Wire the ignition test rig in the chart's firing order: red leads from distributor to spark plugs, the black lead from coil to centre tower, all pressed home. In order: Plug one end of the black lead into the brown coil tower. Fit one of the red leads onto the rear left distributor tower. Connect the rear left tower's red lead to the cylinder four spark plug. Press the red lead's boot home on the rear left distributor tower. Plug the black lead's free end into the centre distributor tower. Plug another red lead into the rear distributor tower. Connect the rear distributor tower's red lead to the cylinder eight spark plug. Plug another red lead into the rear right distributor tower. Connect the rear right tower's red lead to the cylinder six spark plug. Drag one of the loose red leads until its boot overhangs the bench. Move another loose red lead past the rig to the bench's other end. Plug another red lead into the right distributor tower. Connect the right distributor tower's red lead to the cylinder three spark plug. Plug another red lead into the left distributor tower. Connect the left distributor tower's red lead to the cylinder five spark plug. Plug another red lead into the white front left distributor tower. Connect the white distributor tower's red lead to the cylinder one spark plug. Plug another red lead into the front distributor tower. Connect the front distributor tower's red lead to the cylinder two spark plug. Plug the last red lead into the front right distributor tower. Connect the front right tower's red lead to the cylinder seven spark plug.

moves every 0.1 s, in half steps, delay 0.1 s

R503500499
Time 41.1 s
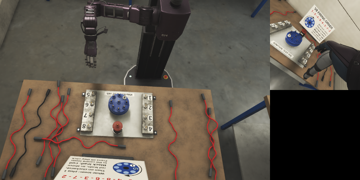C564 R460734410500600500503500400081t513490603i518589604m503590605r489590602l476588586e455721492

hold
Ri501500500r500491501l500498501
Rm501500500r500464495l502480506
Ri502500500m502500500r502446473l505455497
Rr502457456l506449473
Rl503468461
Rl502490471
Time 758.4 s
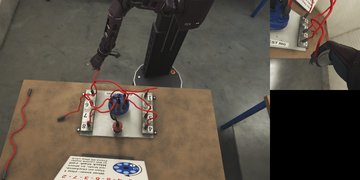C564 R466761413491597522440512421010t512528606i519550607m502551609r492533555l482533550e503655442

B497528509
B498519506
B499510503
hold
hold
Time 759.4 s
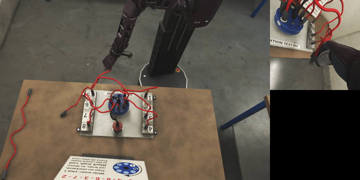C564 R481761413490597522442512420008t512529606i519548607m502551609r492533555l482533550e517655443

Rt498511496
Rt499515494
Rt500521491i499495498
Rt501526489
Rt502529487
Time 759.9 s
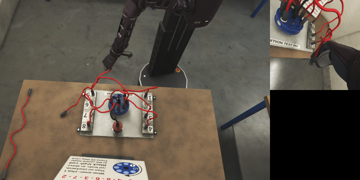C564 R481761413490597522442512420008t512528605i518547607m502550608r492533555l482533550e517655443

hold
hold
hold
hold
hold
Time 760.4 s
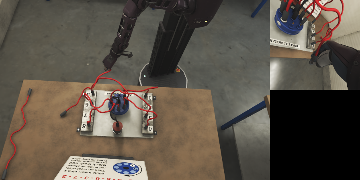C564 R481761413490597522442512420007t512532604i518550607m502553609r492533555l482533550e517655443

hold
R516488494487500494500t497503500
R529476489475500487500t497504500
R536472488467500481500t497507500
R534476489467502481500t499514497
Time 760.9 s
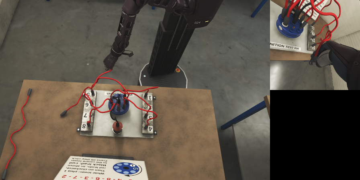C564 R483759412495599514442509419009t511527606i518547606m502550609r492533555l482533550e515654450

R532478488467502481500t500520494i499496499m502489495
R528480486468502483500t500522492
R531480485469502482500
R532480484469504482500t497509495
R537484473471504482500t498510494
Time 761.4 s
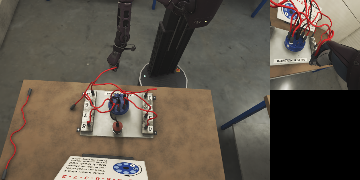C564 R491754408511598487441496419009t511529606i518549607m503552609r492533555l482533550e506657471

R537492457475506487500t498512493
R521518439485508493500t501520491
R501544426495510498500t503526490
R491552413498510499500t503528490i499494498
R494544412500508500500
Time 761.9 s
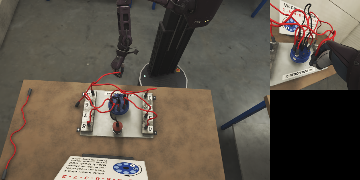C564 R496757394519593469435489425010t510528604i518550607m503551609r492533555l482533550e501672468

R502532422
R509524436
R509514460
R505508480
R501504492
